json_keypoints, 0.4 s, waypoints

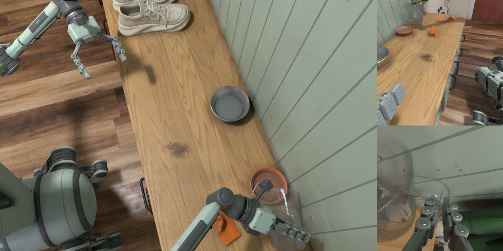R 864 -315 171, 77 -54 -35, 0 -54 84, 8. L 474 304 198, 26 -85 -46, -91 -38 18, 116. Camera 574 -272 1007, 10 37 -92, 96 -28 0
{"right": {"points": [771.7, -250.6, 212.8, 863.8, -307.6, 159.2, 863.8, -323.0, 183.1]}, "left": {"points": [442.4, 405.6, 253.4, 412.0, 278.0, 210.9, 535.5, 329.4, 186.0]}}

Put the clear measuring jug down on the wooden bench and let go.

{"right": {"points": [769.9, -251.1, 218.7, 861.8, -308.9, 166.8, 861.9, -320.3, 183.5]}, "left": {"points": [442.2, 405.8, 253.6, 411.8, 278.1, 211.1, 535.3, 329.5, 186.2]}}
